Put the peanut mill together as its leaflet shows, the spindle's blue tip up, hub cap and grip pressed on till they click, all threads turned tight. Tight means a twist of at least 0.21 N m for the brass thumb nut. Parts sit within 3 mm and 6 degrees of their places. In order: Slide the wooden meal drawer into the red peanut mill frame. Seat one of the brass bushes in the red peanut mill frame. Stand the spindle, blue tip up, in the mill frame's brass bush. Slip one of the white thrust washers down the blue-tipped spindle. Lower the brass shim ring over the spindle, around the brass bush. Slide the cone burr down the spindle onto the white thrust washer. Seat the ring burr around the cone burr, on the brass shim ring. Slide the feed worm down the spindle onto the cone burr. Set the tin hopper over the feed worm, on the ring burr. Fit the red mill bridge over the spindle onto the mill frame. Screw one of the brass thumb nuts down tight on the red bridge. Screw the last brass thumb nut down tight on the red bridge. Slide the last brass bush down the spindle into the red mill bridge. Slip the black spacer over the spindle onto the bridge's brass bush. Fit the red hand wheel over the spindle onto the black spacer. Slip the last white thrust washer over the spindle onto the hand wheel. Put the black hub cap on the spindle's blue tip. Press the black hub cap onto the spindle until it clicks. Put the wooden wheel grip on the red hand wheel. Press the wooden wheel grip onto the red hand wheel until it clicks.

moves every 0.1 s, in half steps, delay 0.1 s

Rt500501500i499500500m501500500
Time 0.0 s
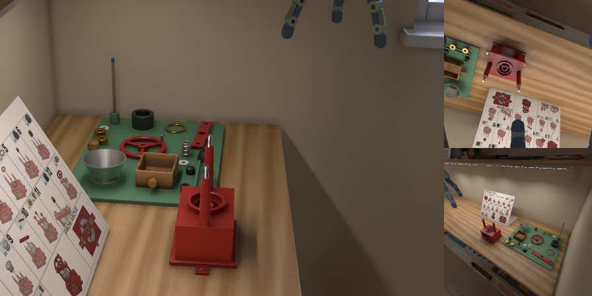C526 R547569504499600500479500402142t500418647i571541647m429541647e633517509

R487510508500512500500t500512500i490494500m510494500
R466524520500532500500
R447536531500550500500t500510499i491495499m509495499
R432546538500564500500t500507499i491495499m509495499
R427552542500570500500t500506500i496498500m504498500
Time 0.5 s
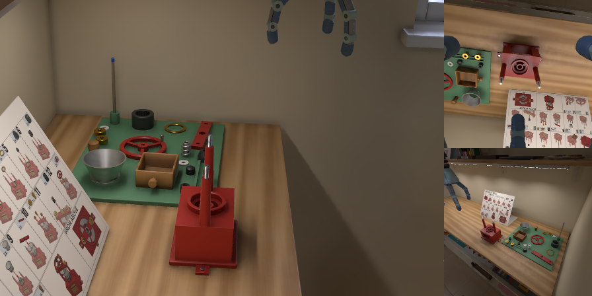C526 R538575509500600500452500412121t500431647i559534647m441534647e627518508

R426556543500572500500t500505500i496497500m504497500
R427556542502572501500t500499501i493496501m507496501
R427556542502572501500t500514502i474485499m526485499
R427558542502572501500t500502500i499500500m501500500
R429560543502572501500t500514499i488493499m512493499
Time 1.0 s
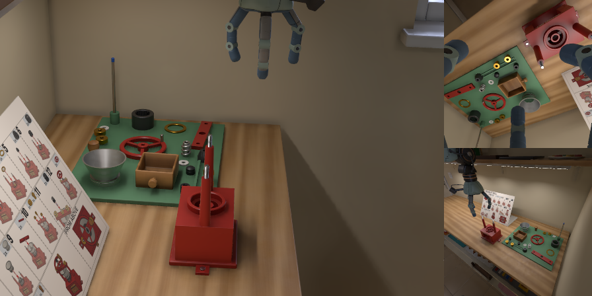C526 R516592522500600500405500469085t500443648i541524647m459524647e602525512

R431560540502572501500t500495498i513507499m487507499
R431560540502572501500t500495499
R432560538500570503500
R434562539500570503500
R434566539502572501500
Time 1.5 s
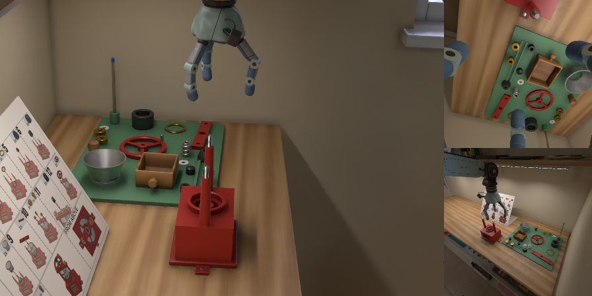C526 R499607532500600500404500530105t500439646i553530646m447530646e585535516

R435566538502572501500
R436568536502572501500
R440570534500570503500
R441576532500572503500
R444578532502572501500
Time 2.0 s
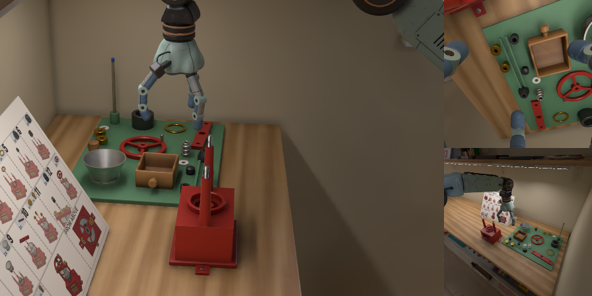C526 R481626542500600500445500583107t500439646i553530646m447530646e567554522

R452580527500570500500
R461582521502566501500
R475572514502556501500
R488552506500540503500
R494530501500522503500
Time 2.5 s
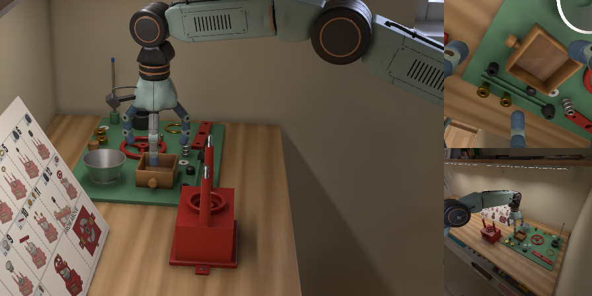C526 R471648549500600500504500600107t500439646i554531646m447530646e555578527

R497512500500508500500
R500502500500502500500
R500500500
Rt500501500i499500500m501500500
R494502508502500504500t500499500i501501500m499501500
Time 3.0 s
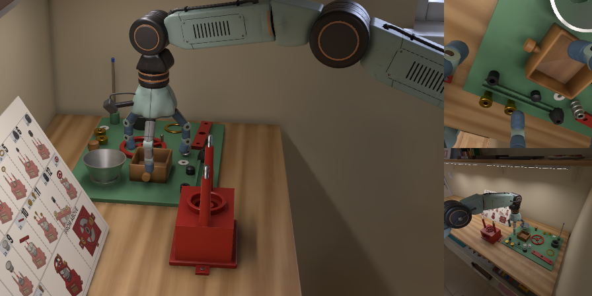C526 R470650549500600500509500600107t500439646i553531646m447530646e554578527

R487504522503500509500
R482506529502500514500
R482506529502502514500
R487502518503502509500
hold
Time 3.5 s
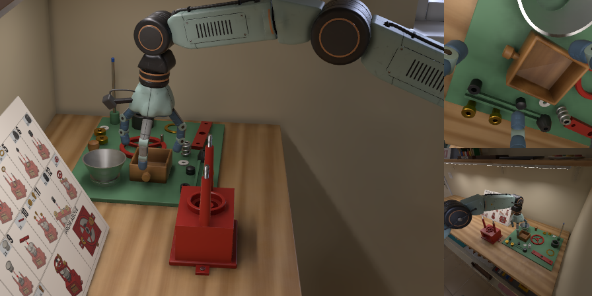C526 R466651555490600502510498600109t500438646i554531646m446531646e555577529

hold
R500500500
hold
R501512508
R504528522
R504538522
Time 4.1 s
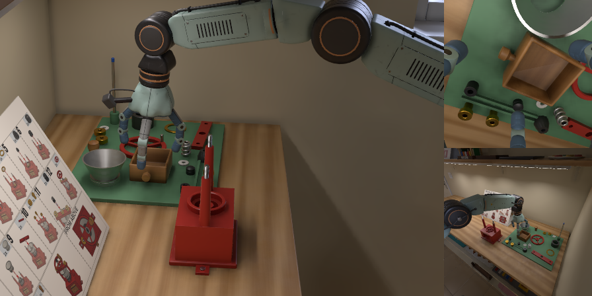C526 R466653556490599503510498600109t500438646i554531646m446531646e555579530

R502538514
R502536504
R506528499
R509518497500500497500
R514504498499500494500
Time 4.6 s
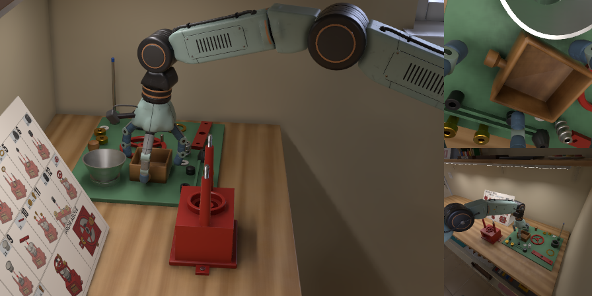C526 R467661559490599503510498600109t500438646i554531646m446531646e555581531

R518498498499500494500
R519496497499500494500
R512498494497500493500
R499502487497500493500
R491508484497498493500
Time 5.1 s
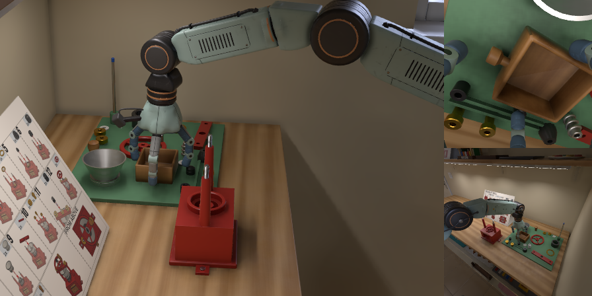C526 R472661558495600501510499600109t500438646i554531646m446531646e555579531

R491512482497498493500
R495510487499500494500
R497504493
hold
hold
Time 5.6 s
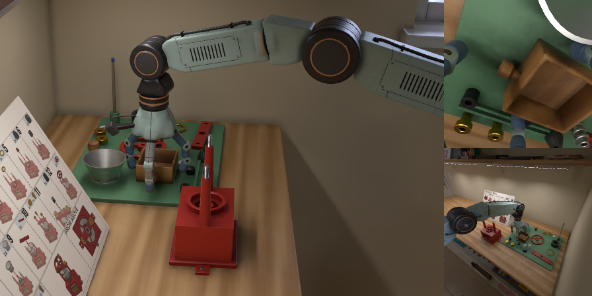C526 R470664554500600500509500600109t500438646i554531646m446531646e552587530

Rt500502500i499499500m501500500
Rt500525500
hold
hold
hold
Rt500501500
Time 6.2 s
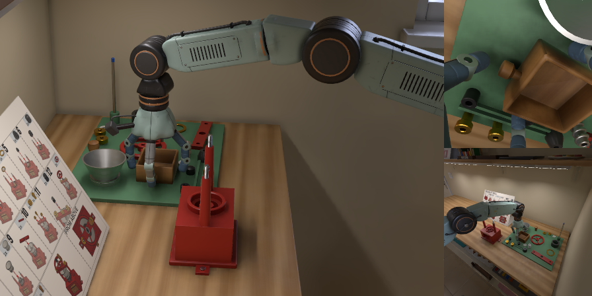C526 R470664554500600500509500600092t500461647i554531646m446531646e552587530

hold
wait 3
Rt500505500i494497500m505497500
hold
Rt500505500m505497500
Rt500505500i495497500m505497500
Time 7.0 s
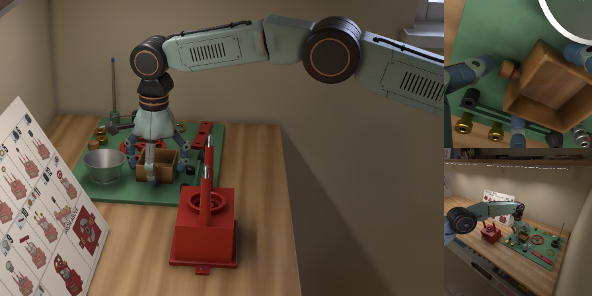C526 R470664554500600500509500600082t500466647i549528646m450529646e552587530

Rt500505500i495497500m505497500
Rt500505500i495497500m505497500
Rt500505500i500500501m501500500
Rt500503499i495498500m505497500
Rt500507497i487493499m512493499
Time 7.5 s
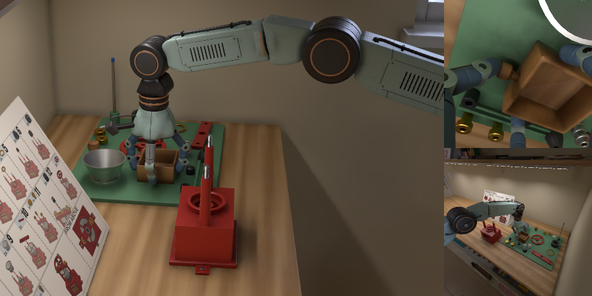C526 R470664554500600500509500600074t500473647i547527647m453527646e552587530

Rt500510495i480489497m519489498
R503490502500498500500t500511495i480489497m520490497
R510476507500492500500i480490497m520491498
R529464511500482500500t500510497i480492498
R556460510500472500500
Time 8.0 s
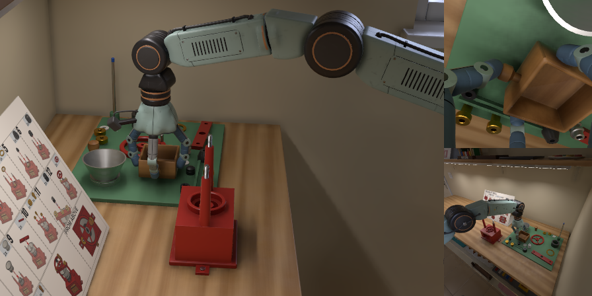C526 R473659555500600500502500600070t500475645i545524646m455525646e555580530

R574464505500466500500
R584472498500464500500
R585480491498464499500
R586486485498464499500
R587490480500462497500
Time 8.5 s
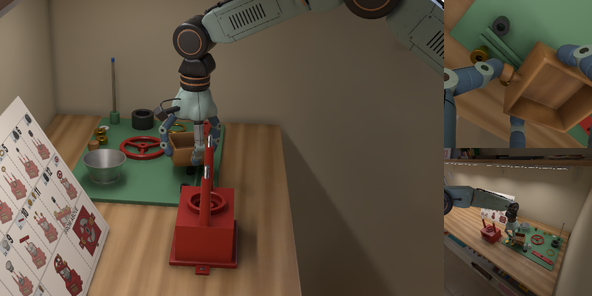C526 R495652554499600500469500595070t500475646i545525647m454525646e569553528

R586494477501462498500
R583496475500464500500t500509497i480492497m521492497
R584498471498464499500
R580500466500464497500
R576502460500464497500
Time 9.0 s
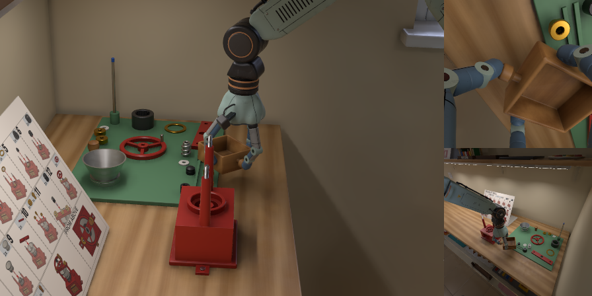C526 R515651548499600500440499580070t500475646i545525647m455526646e581539524

R577504456500464497500
R574506454500464500500i479493497m521492497
R567508449500464500500
R562510443500464497500
R553514434500464497500
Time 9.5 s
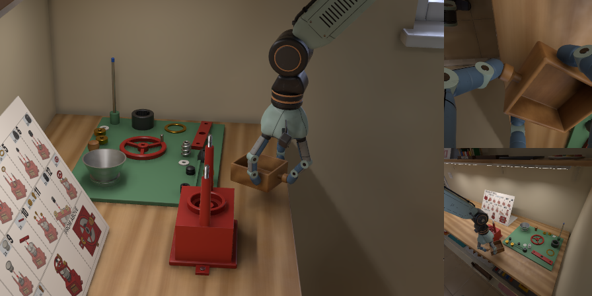C526 R535653535499600500416499555070t500475646i545525647m455526646e594530518

R543516428498464499500
R528518422498462499500
R510518419500462500500
R492518421500464500500t500508497i479494497m521493497
R479518425498466499500
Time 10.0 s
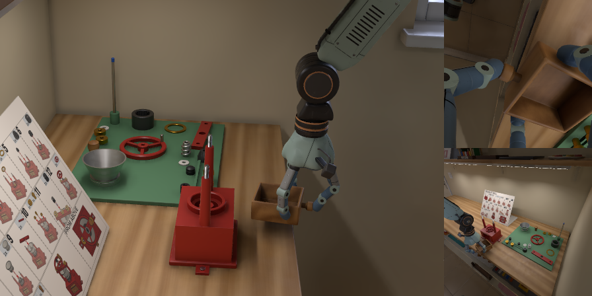C526 R543658514500600501403500523070t500475646i545525647m455526646e597527511

R473518437497472500500
R475518458497480500500
R486512478500488500500
R494504491
R498500499499500502500
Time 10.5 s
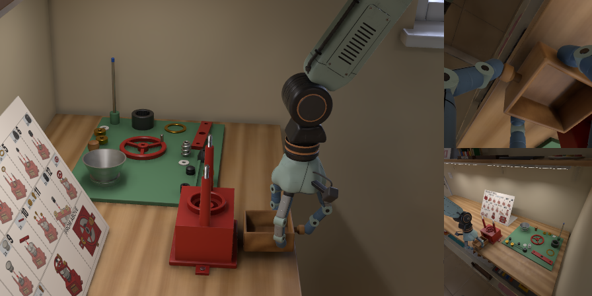C526 R538662502500600501400500503070t500475646i545525647m454526646e591531506

hold
Rt500507498m521494498
R493500500
R483500500500502500500
R477502501500504500500m522493497
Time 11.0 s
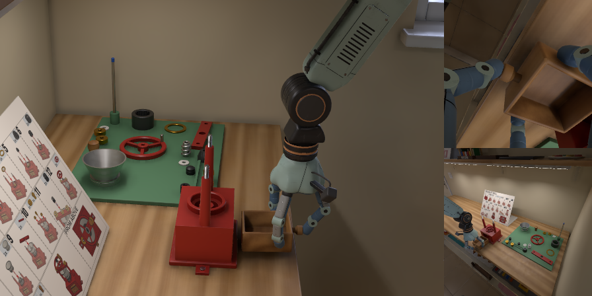C526 R537662502500600500400500503070t500475646i545526647m454526647e590531506

R477502501
R476502500
R474500499
R470500501500500500500
R467502502
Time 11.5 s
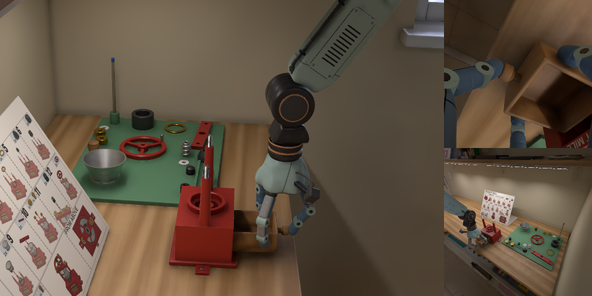C526 R530663502500600500400500505070t500475646i545525647m455526647e586533506

R467502502
R470502501t500506498i479495497m521494497
R474502502
R477504501m523493497
R483502500m522494497
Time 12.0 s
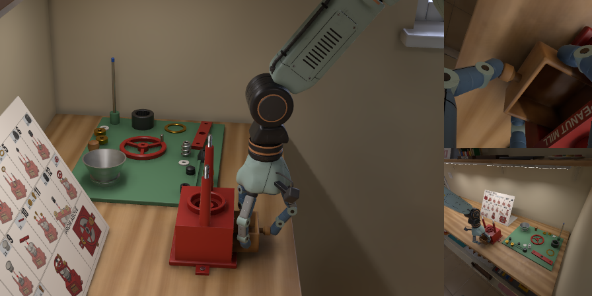C526 R522663502500600500400500505070t500475646i545525647m455526647e581537506

Rt500505498
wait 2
Rt500503499i489497499m511497499
Rt500501500i500500501m500500501
Rt500498500i502501500m498501500
Rt500496500i503502500m497502500
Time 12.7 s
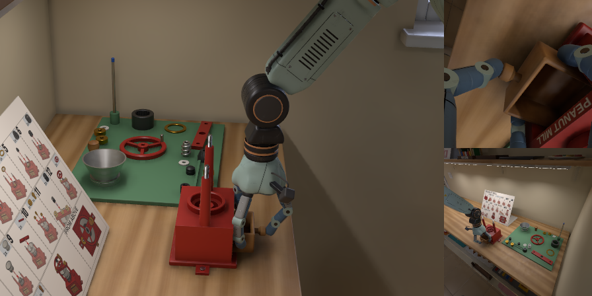C526 R520663502500600500400500505072t500474646i546526647m453527647e580538506

Rt500483500i508505500m492505500
Rt500469500i517511499m483510499
Rt500474500i518512498m482511498
Ri514511497m485510497
R496500499i510509497
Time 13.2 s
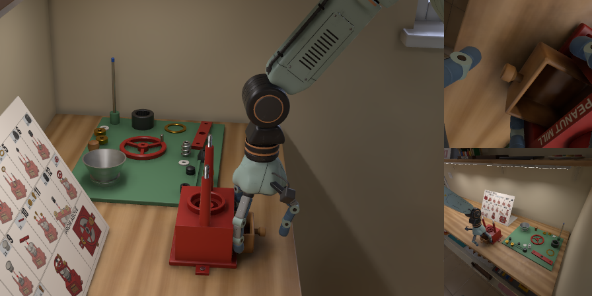C526 R521664502500600500400500505110t500446647i559532648m440533647e580538506

Ri507508497m494507498
Ri505508497m496506498
Ri503508497m498506498
Rm500505499
Ri502508498m501505499
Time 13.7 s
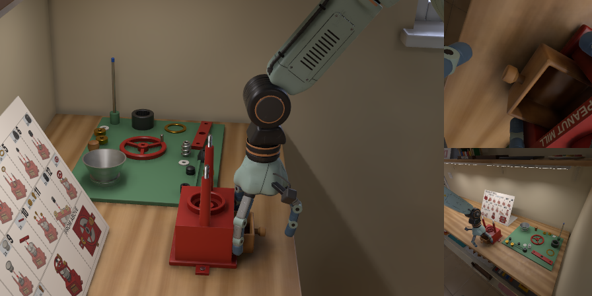C526 R521664502500600500400500505122t500442647i564535646m434536646e580538506

Ri501508498m501505499
Rm502505499
Ri500508498m502505499
Ri499508498m503505499
Rm503505499
Ri499508499m504505500
Ri498508499
hold
Rm503505500
Ri498508499m503505500
Ri497508499m503505500
Ri497509500m503505500
hold
hold
Ri497508499
Ri496508499
hold
Ri497508499
hold
hold
Rm501505500
Ri497507499
hold
hold
Ri498508499
Ri499508499m501505499
hold
hold
hold
Ri499508499
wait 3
Ri500508499
Rm500505499
hold
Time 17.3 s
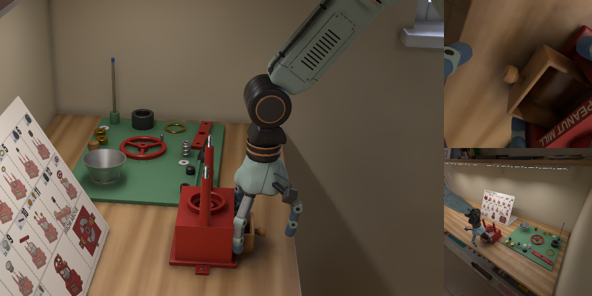C526 R521664502500600500400500504116t500442647i561535647m439535647e581538506

R494498501
R503492500
R514486500500500500500
R529480501500496500500i500505499m499503499
R536482501500488500500i500498500m501497500
R534486500500476500500i498492501m504493501
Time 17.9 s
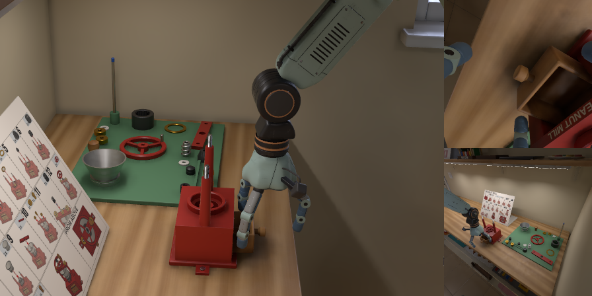C526 R527660502499600500400499500119t500442647i560542646m439540646e586534506

R530490499500466497500i495490501m506492501
R527492499500464497500i493491500m508493500
R526494501500462500500i492494500m507495500
R526494501500464500500
R526494501500464500500i497498500
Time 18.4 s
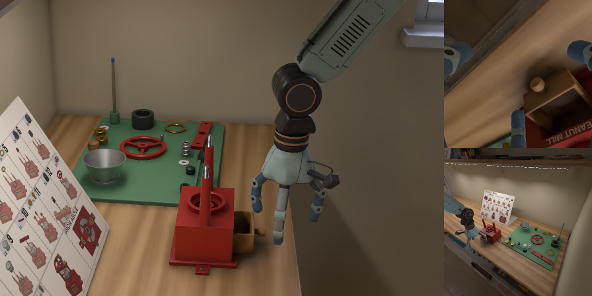C526 R534658502500600500405500469103t500442647i552530647m448530646e591531506

R524498500500464500500
R523502499500462500500
R522506500500462497500
R519510501500464497500
R517516500500464500500
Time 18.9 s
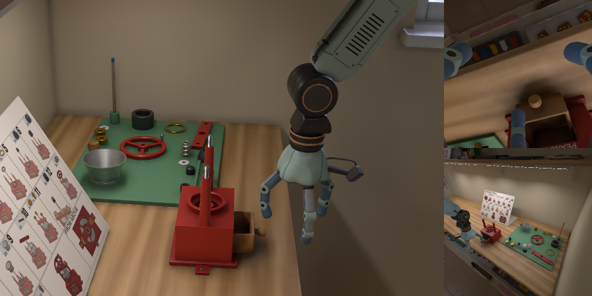C526 R541659502500600500424500436100t500442647i550529646m449529647e595528507

R516518499500464500500
R516520499500464500500
R506518499500470500500
R484510501500482500500
R467504502500492500500
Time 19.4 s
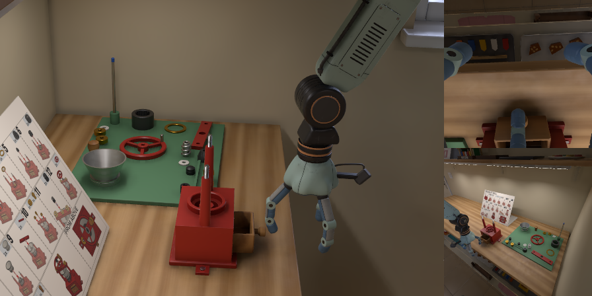C526 R543663502500600500444500417100t500442647i550529646m449529647e593529506

R460502501
R458500500
R463500501
R470500501
R477500501
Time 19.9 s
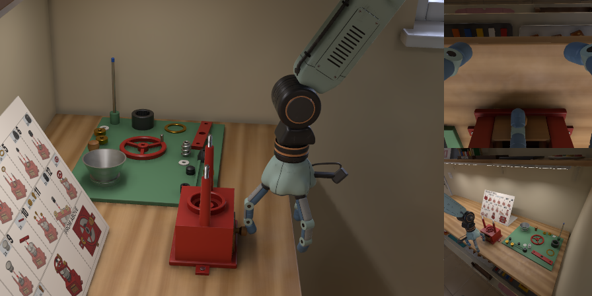C526 R533663502500600500446500416100t500442647i550529646m450529647e587533506

R486500500
R493500500
hold
Rm495503500
hold
R498486499m494504499
R498458499m493504499
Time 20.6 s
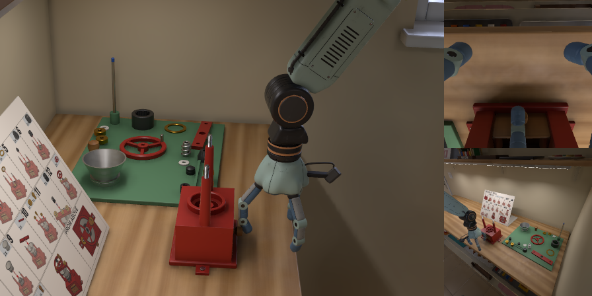C526 R530663502500600500446500416098t500442647i550529646m453527647e587533506

R507434505500508500500m494504499
R519426515500522500500
R532428524500534500500m499500500
R537428531500538500500m502499500
R539430532501536498500m503498501
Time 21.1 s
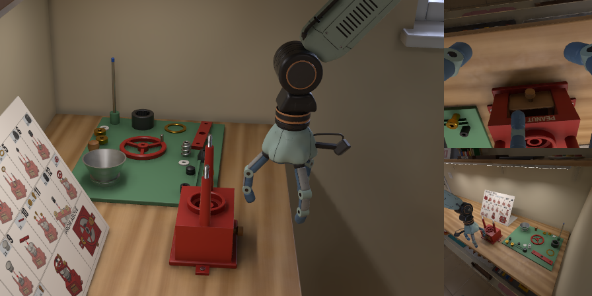C526 R535645506499600500431500428102t500442647i550529646m447530646e603524508

R538434529500536497500
R538434529501536498500
R540434530501536498500
R540434530500536500500
R539436532500536500500
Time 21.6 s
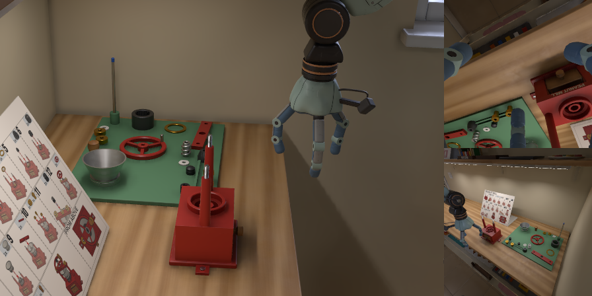C526 R546627514500600500411500455100t500442647i550529646m450529647e622518509

R539436532501534498500
R537438531501534498500
R532448524501528498500
R522464518501520498500
R512478511500512500500
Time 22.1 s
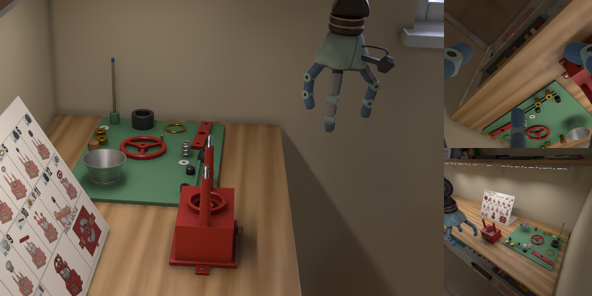C526 R556611522500600500401500484100t500442647i550529646m450529647e636517507

hold
hold
hold
R500500500
hold
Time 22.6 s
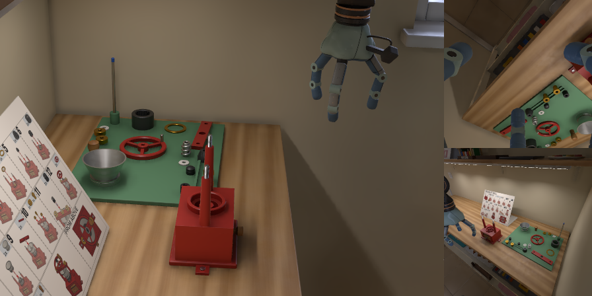C526 R557609523500600500401500487100t500442647i550529646m450529647e637517506

B503497501
B508492504
B515487507
B521482509
B525477512
B529473514
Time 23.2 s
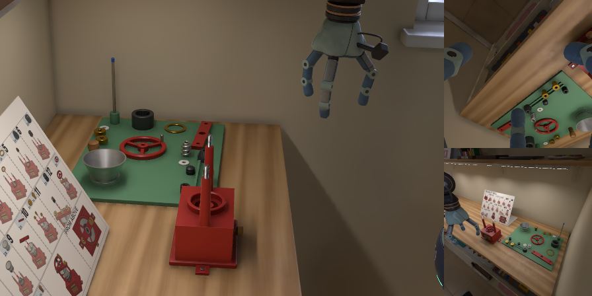C526 R552608528499600500401499485100t500442647i550529646m450529647e633517513

B533470515
B537467516
B539466518
B539465518
B539465518
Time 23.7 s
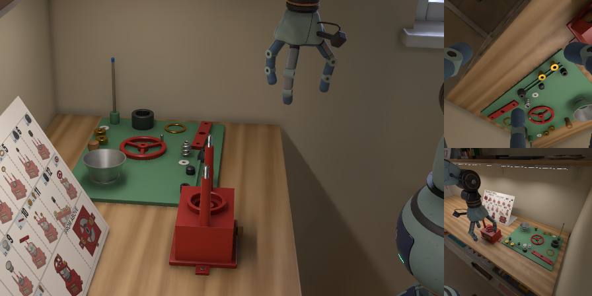C526 R536609543500600500402500479100t500442647i550529646m450529647e617517533

B538466517
B537467517
B533470516
B530473514
B526477512
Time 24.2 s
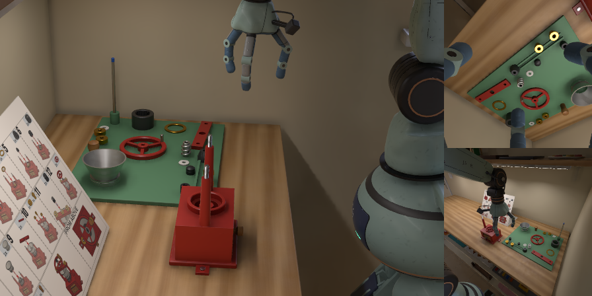C526 R515609560500600500404500473100t500442647i550529646m450529647e596517557

B521481510
B515486507
B509492504
hold
hold
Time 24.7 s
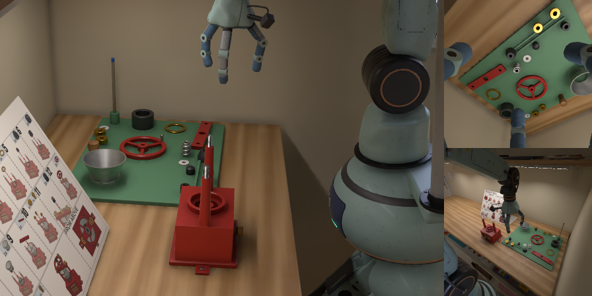C526 R507609566500600500405500470100t500442647i550529646m450529647e589517564

hold
hold
hold
hold
hold
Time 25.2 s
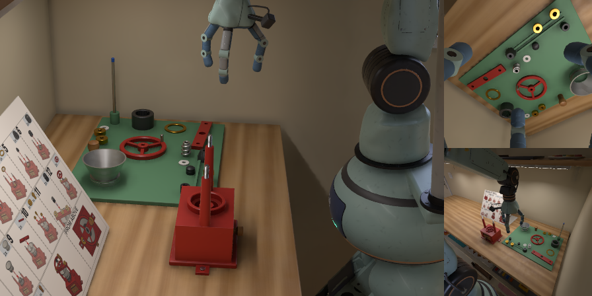C526 R507609566500600500405500470100t500442647i550529646m450529647e589517563

R495528487500502500500t500505500i495497500m505497500
R489560473500504500500t500511500i489494500m510494500
R485582463500506500500i489494500m510494500
R482592456500506500500t500507500i489494500m510494500
R482596456500506500500t500509500i490494500m510494500
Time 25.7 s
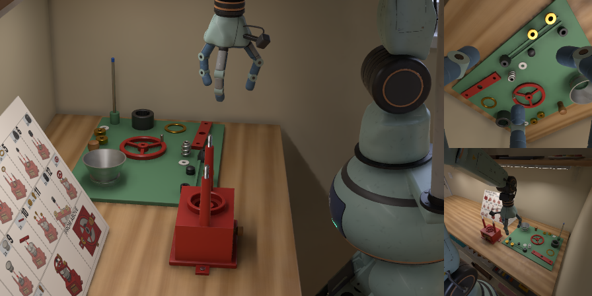C526 R504622560500600500404500473079t500452647i540524646m459524647e578518564

R482598456500506500500t500511500i490494500m511494500
R482596456499506502500t500512500i490494500m511494500
R484590457499506502500t500512500i490494500m510494500
R487570466499506502500t500510500i496497500m505497500
R492548477t500505500i496498500m504498500
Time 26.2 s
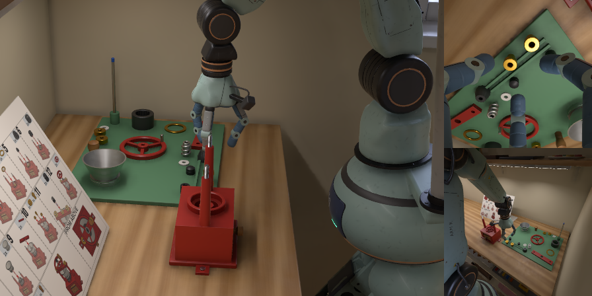C526 R500646549500600501402500478048t500467647i527516647m473516647e560522560

R498524489t500504499i494497498m507496498
R500508497t500512495i482490493m518489492
Rt500501500i500500501m500500499
Ri505502502m495503502
R500502500500502500500
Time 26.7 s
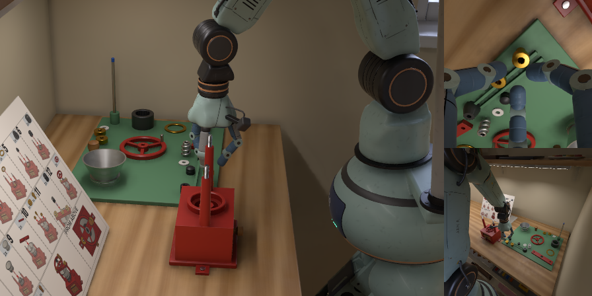C526 R499653546500600500402500480025t500477645i517510645m483509644e555524559

R498512499500508500500
R496524499500512500500
R496536499500512500500
R497542498500512500500
R498536499
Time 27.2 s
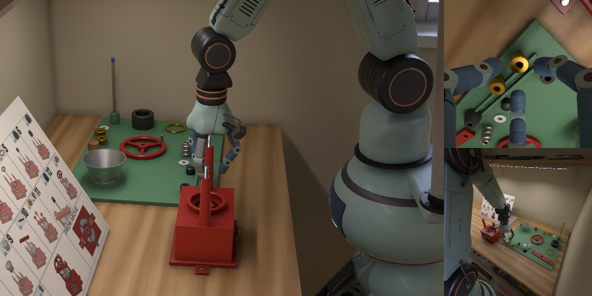C526 R498659545500600500401500488037t500473646i523513646m477513647e548527557

R500526500
hold
hold
R500500500
hold
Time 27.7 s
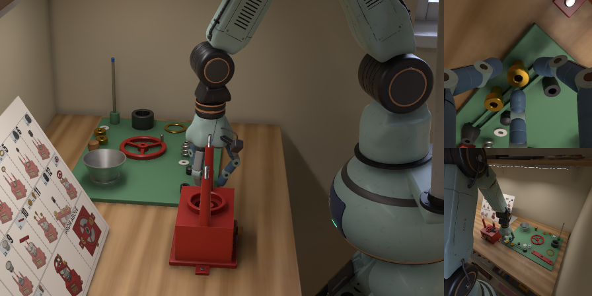C526 R498663545500600500401500490037t500473646i523513646m477513647e546529557

Rt500505500i496498500m504498500
hold
Rt500505500i496498500m505497500
Rt500505500i496498500m505497500
Rt500505500i496498500m505497500
Rt500505500i496498500m505497500
